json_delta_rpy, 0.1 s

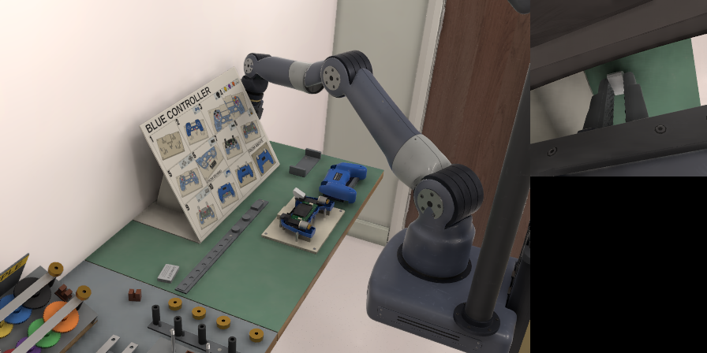R 695 -244 24, 20 17 -96, -1 -98 -18, 14. Base. Camera -60 1180 858, 36 -78 -51, -90 -44 4

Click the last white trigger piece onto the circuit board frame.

{"arm": {"position": {"x": -10.8, "y": -3.5, "z": 9.9}, "rotation": {"roll": 1.2, "pitch": 0.0, "yaw": 0.3}, "grip": 0.06}}
